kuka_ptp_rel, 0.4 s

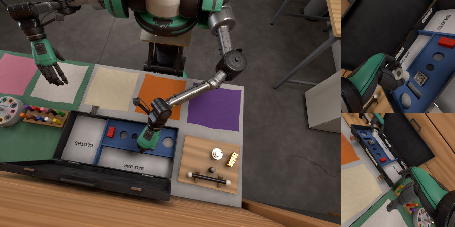R joints 5 72 32 119 88 -87 -2, 424 -370 1059, 0 0 -100, 91 42 0, 96, tips 15 -12 123, 21 106 124, 4 106 125, -13 107 122, -28 104 102. L joints 89 24 -81 76 62 -61 32, 645 21 931, 0 1 -100, -92 40 0, 27, tips 16 -25 124, 23 -67 125, 7 -68 125, -10 -43 56, -22 -42 51. Torso joints 233. Base. Camera 774 134 1687, -35 -4 -94, -16 99 1

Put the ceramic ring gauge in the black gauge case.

R: PTP_REL {A1 -0.12, A2 -0.10, A3 -0.10, A4 -0.02, A5 -0.13, A6 0.10, A7 -0.08}
L: PTP_REL {A1 0.55, A2 -10.62, A3 -1.42, A4 -3.62, A5 -4.02, A6 -2.34, A7 7.59}
L: GRIP(12.6)
SET_torso({t1 0.9})
